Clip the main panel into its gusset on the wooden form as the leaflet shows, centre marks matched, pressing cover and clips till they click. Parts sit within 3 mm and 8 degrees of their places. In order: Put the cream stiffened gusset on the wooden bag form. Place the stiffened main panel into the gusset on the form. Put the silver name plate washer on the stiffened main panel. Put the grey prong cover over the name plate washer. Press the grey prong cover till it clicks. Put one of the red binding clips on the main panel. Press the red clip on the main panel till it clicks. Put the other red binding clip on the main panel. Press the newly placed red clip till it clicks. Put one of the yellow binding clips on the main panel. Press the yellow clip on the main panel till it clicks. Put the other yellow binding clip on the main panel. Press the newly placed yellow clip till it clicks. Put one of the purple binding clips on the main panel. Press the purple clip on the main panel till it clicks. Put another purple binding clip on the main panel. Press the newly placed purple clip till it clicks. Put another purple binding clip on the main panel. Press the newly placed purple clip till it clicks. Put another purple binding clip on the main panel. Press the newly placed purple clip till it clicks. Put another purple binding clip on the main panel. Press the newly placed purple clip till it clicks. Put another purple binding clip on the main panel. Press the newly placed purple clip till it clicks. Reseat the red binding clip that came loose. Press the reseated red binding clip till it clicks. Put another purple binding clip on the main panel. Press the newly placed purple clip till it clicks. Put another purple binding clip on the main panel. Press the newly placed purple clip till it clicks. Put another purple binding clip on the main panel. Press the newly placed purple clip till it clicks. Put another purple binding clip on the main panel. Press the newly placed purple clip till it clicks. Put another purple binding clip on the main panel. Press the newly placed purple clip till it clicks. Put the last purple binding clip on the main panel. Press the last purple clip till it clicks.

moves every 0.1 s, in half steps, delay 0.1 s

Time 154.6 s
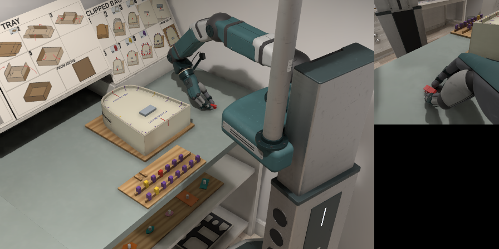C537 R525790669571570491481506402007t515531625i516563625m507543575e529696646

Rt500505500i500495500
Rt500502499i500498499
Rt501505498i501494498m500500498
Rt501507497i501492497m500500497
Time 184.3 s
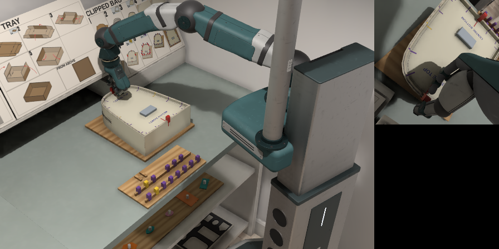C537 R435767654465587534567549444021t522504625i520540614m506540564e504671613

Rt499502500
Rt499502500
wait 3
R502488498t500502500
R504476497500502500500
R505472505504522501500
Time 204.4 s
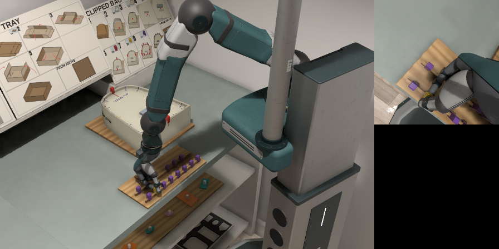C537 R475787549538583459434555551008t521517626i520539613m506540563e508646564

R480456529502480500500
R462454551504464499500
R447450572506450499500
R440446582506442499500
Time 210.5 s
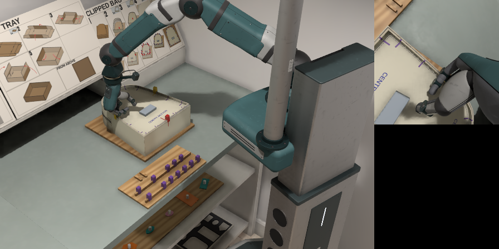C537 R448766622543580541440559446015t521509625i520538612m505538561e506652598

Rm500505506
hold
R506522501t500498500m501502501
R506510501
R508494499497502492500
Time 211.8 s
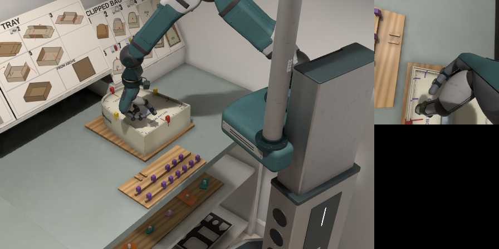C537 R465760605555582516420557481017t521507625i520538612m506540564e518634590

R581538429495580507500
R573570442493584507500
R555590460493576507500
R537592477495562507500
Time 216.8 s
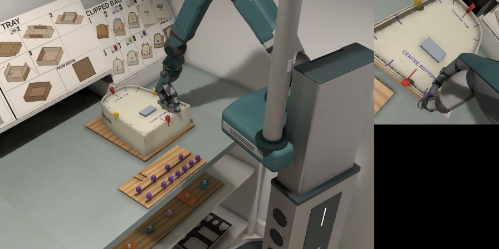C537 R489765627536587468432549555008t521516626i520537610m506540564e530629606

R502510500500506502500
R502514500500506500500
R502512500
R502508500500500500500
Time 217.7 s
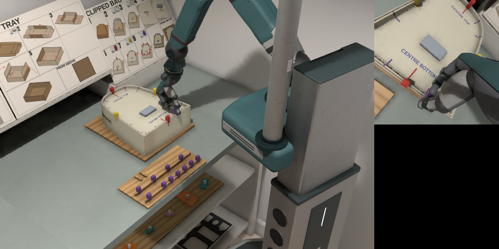C537 R489768627535588467434548557008t521516626i520537610m506540564e529631607

Rt504490499i500501500
Rt500491499i500501500
Rt497497500i500501501
Rt497500500
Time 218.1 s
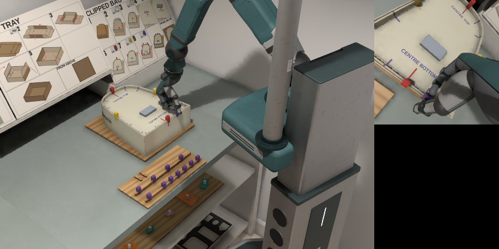C537 R489768627535588467434548557019t525505625i520537610m506540564e529631607

Rt498503500
Rt499503500
hold
Rt499502500
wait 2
R498486502t500502499
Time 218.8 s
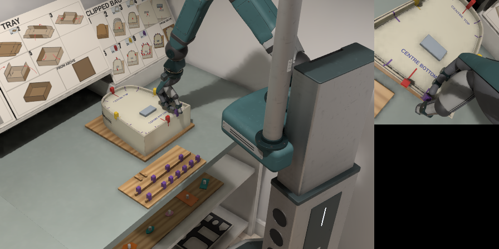C537 R489768627535588467434548557017t521507625i520538611m506540564e529631607

R500474500
R513470478495498493500t500501500
R532476453490498485500
R537486443490496483500
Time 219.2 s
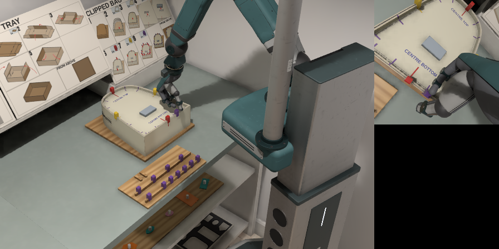C537 R491763624538586465435552556015t521509624i520538611m506540564e531628605

R533496447490496485500
R522508467494498489500
R510518487
R504522497
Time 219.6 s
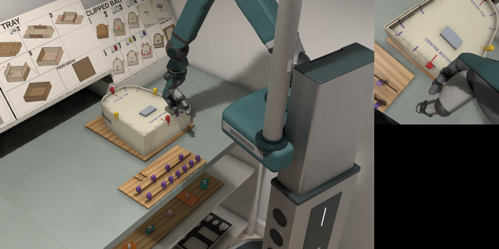C537 R497763615546580461439560552015t521509625i520538611m506540564e532626601

R502520500500500500500
R500516500
R502518500m499501503
R504522497m499503505
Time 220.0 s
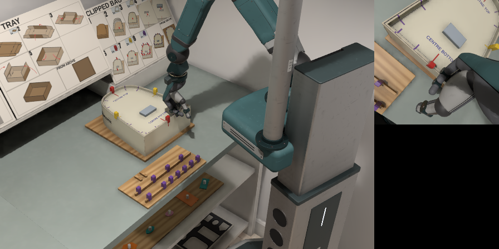C537 R497765615545581462439559552015t521509625i520538611m506539561e530628603

R506524497m499504507
R505524495m500504507
hold
Rm501503507
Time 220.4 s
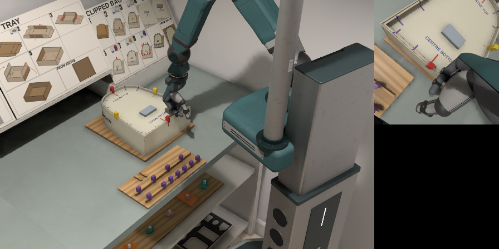C537 R497766615543582462437557553014t521509625i520538611m505538560e529628603

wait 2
R507524495
R507526495m499504507
R507528495m499504506
R509528493m498505506
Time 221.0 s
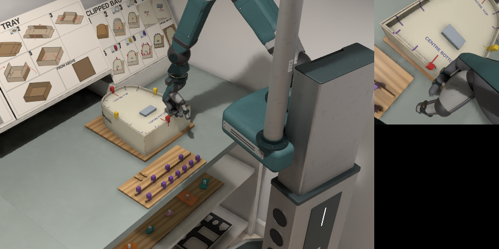C537 R497767616543582463437557553014t521509625i520538611m506537558e529629603

R509528493m499504506
hold
Rm500502507
Rm501502508
R511522491t500498500m502499503
R511510491
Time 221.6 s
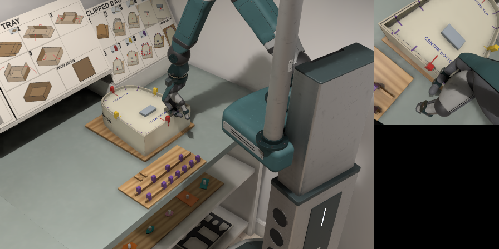C537 R496767616543582463437557553014t521509625i520538611m505537556e529629603

R511496489
R506488471497500496500m500501502
R500492452500500502500m499502501
R492524426503500508500m499502501
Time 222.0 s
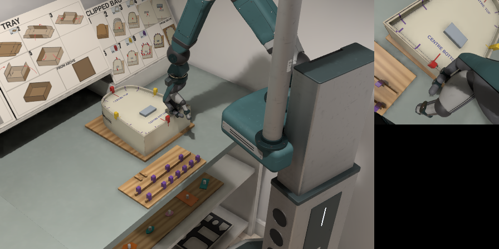C537 R497766613545581462438559552015t521507625i520538611m507537558e530628601

R486556409504500514500m499501502
R488572405504500514500m500501502
R489568415502500514500m500501502
R494554442m500501502
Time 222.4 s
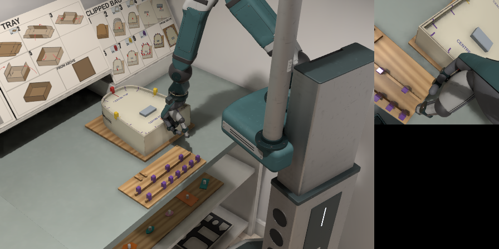C537 R495775596539585464434553553016t521507625i520538611m505538560e522631594

R496540470501502506500m500501502
R497522490m500501502
Rm500501502
R500502498500500500500
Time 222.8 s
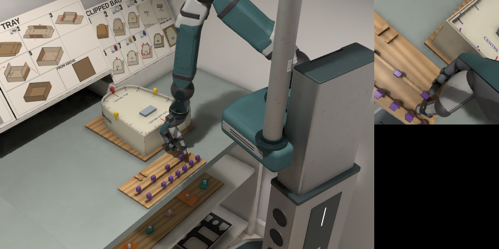C537 R494783589535587464432550554017t521507625i520538611m506540562e515637591

hold
R500502500
R502510500
R504522499500498500500
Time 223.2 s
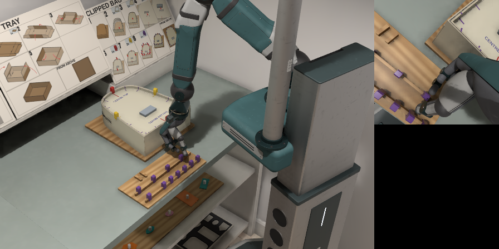C537 R494784589535587464432550554017t521507625i520538611m506540564e515638591

R502528500
R500526500
R500516500
hold
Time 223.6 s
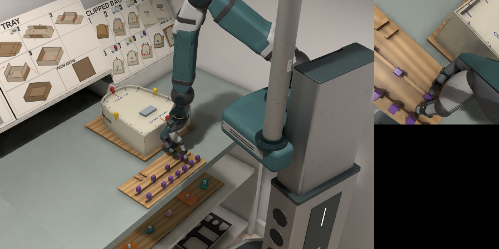C537 R494789588535586464431550553017t521507625i520538611m506540564e511642592

hold
Ri500500501
Rt500508500
Rt499510500
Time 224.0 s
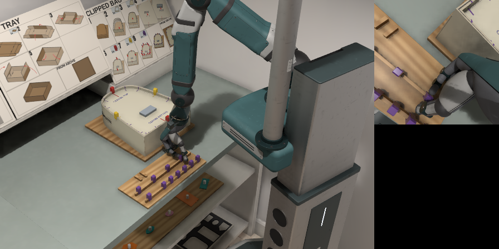C537 R494789588535587464431550553017t521507625i520538612m506540564e511643592

Rt499509500i500501500
Rt500508500
Rt500507500i500500499
Rt501506500i500498498
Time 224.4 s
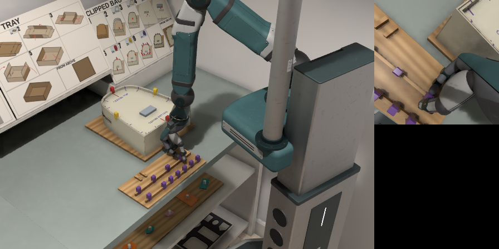C537 R494789588535587464431550553009t520516625i520539613m506540564e511642592

Rt502505500i500496497
hold
hold
hold
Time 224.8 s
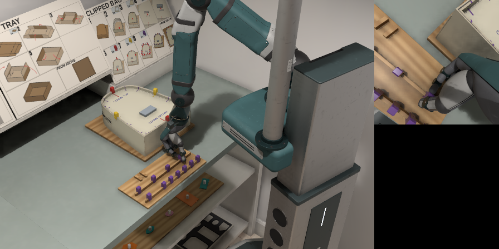C537 R494789588535587464431550553008t521518625i520540613m506540564e511642592

R500492500
R500480500
R500466502
R497454504
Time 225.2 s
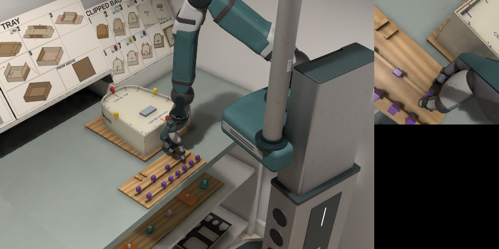C537 R494787589535587464431550553007t522518625i520540612m506540564e512641591

R480434519
R464418535500500498500
R450408551
R440410562502500498500
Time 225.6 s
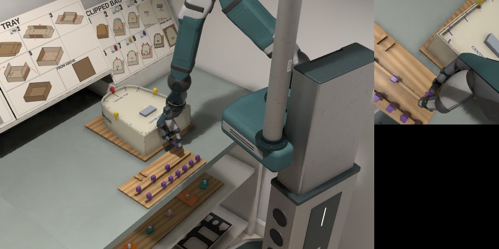C537 R491777591535587464431549553007t522518625i520539612m506540564e521631591

R432440569
R432476569500500498500
R452508549
R475522525500500498500
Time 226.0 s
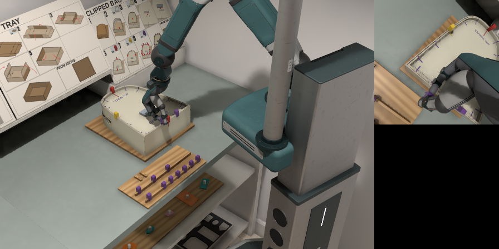C537 R477762606536586465432550554007t522518625i520539612m506540564e526628595

R493518509
hold
R500502500500500502500
R502500500
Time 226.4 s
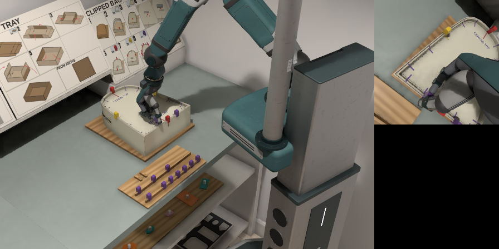C537 R474765609537586465433551554007t522518625i520539612m506540564e522632597

hold
hold
R502502498500502500500
R502504498500504500500
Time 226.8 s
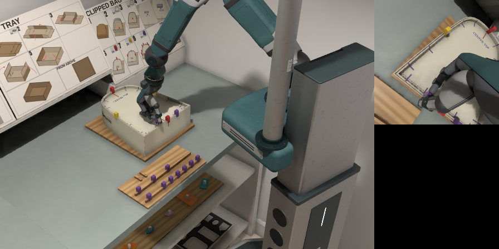C537 R474765609536586465433550554007t522518625i520539612m506540564e523632597

R502508498
R502512500
R502514500
R502512500
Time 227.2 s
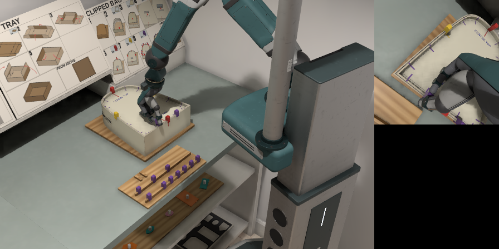C537 R474766609536586464433550555007t522518625i520539612m506540564e522632597

hold
hold
hold
Rt503490500i500498499
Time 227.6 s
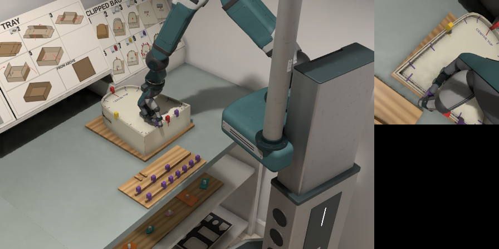C537 R475768609536586464433550555007t522518625i520539612m506540564e521633597

Rt504490500i500497499
Rt504490499
Rt499491499i500499500
Rt497496499i500501500
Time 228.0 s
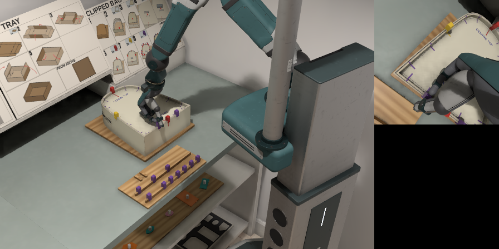C537 R475768609536586464433550555016t526507625i520537611m506540564e521633597

Rt496500500
hold
Rt498502500
hold
Rt499501500
Rt500501500
Rt500501500
Rt500502500
R498490500
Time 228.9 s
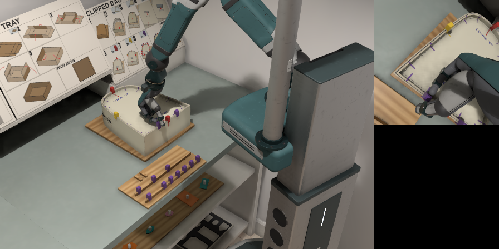C537 R475768609536586464433550555017t521507625i520538611m506540564e521633597

R500478500
R508470487497500496500
R520470469497498490500
R530478452494498487500
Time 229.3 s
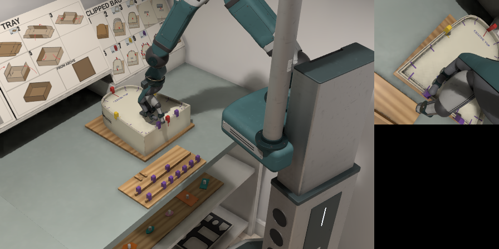C537 R476763607537585464434552554016t521508625i520538611m506540564e523631596

R535490445494498485500
R527504458496498488500
R515512476497498492500
R507518491
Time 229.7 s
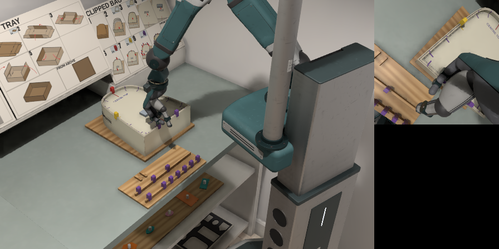C537 R482762597545581462438559552016t521509625i520538611m506540564e525628592

R504518497
R502516500
R502514500
R502518500m500500502
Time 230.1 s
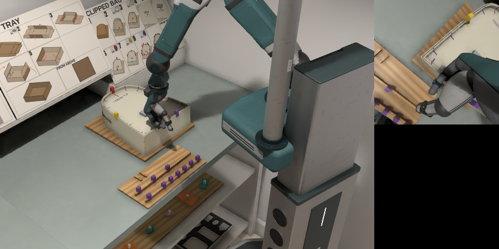C537 R482765597546580462438560551015t521509625i520538611m506540562e523630592

R504520499m500501504
R504522497m500503507
R506524497m499504507
R508524497m499505506
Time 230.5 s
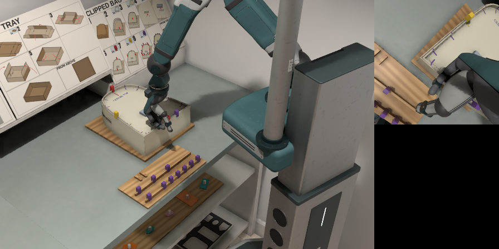C537 R482766597544581462437558552014t521509625i520538611m506538560e522631592

hold
R507524495m500505506
hold
R507522495t500499500m501501502
R507510495m501500503
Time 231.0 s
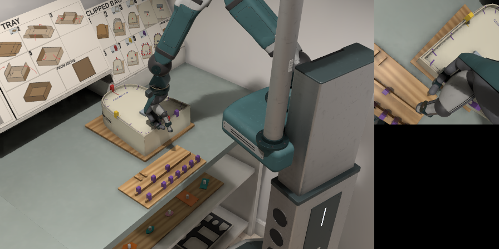C537 R482766597543582462437557552015t521509625i520538611m505539559e522631592

R507500491m501500503
R509494477499500496500m501500503
R509500459500500502500m500500503
R504530437501500508500m499500503
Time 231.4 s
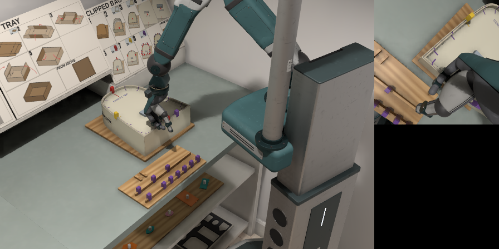C537 R483766595544581462438559552015t521508625i520538611m506539561e523630591

R502560423501502510500m499501502
R502574423500502512500m499502502
R503568433500500512500
R502552457499500508500
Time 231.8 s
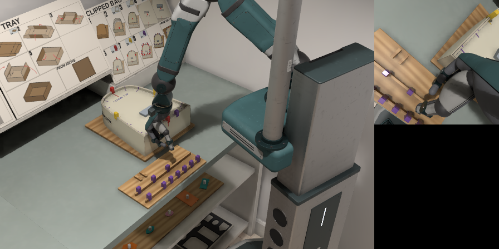C537 R483774583540583462435555552016t521508625i520538611m505539563e517634584

R501536480
R499520494
hold
hold
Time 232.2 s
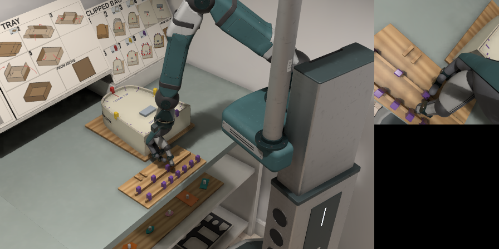C537 R483784576536585462432552552016t521508625i520538611m505540564e511640581

hold
R502510500
R502520500
R500524500
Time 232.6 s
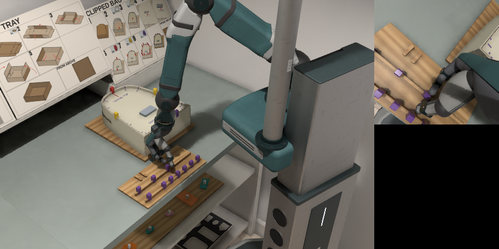C537 R483785575536585462432552552016t521508625i520538611m505540564e511640581

R500524500
hold
R502506500
hold
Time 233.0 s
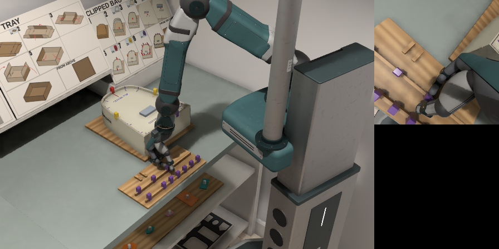C537 R483789575536585462432552552016t521508625i520538611m505540564e508644581

hold
Rt499509500i500501501
hold
Rt500509500
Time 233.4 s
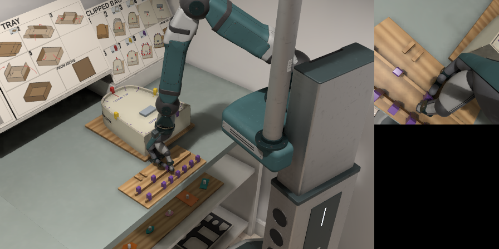C537 R483789575536585462432552552012t520512625i520538612m505540564e508644581

Rt500507500
Rt500506500i500498499
Rt501505500i500497498
Ri500496497
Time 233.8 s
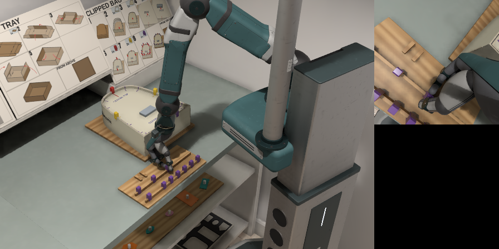C537 R483789575536585462432552552009t520516625i520539613m505540564e508644581

hold
Rt502504500i500495496
hold
hold
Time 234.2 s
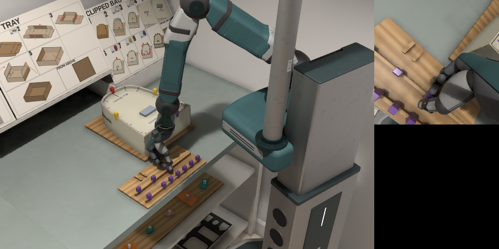C537 R483789575536585462432552552009t521515625i520538612m505540564e508644581

R500492500
R500482500
R500470502
R501460506
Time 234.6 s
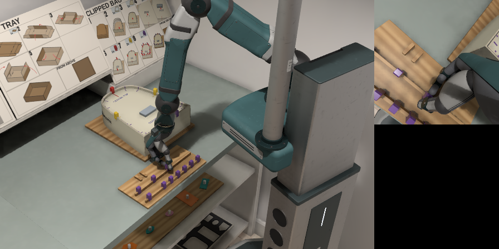C537 R483787575536585462432552552009t522515625i520538611m505540564e509643581

R501444524
R504428544502500502500
R504416562
R506410574502500500500
